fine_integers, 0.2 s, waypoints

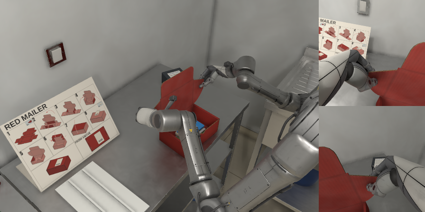R 625 -167 178, 38 56 -73, 83 -55 0, 0, tips 17 43 133, 24 56 134, 7 61 135, -12 68 130. L 660 153 179, 24 -64 -73, -94 -35 0, 1, tips 17 -41 134, 24 -55 134, 7 -60 135, -12 -57 132. Base. Camera 68 854 1001, 48 -60 -64, -78 -62 1
62470,-16724,17807,-23292,-12499,-9149,0,1737,4280,13301,2409,5579,13448,684,6077,13548,-1156,6813,13037,66018,15298,17947,21247,-14767,8392,60,1695,-4059,13358,2393,-5523,13434,657,-5954,13499,-1208,-5746,13180,0,0,0

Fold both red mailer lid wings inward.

62462,-16710,17901,-23297,-12483,-9162,0,1907,6024,12553,2209,4579,12948,566,5292,13158,-1157,6740,13002,66005,15275,17968,21245,-14743,8402,21,1896,-6159,12558,2246,-4608,13039,649,-5455,13286,-1184,-5504,13107,-1,-4,1
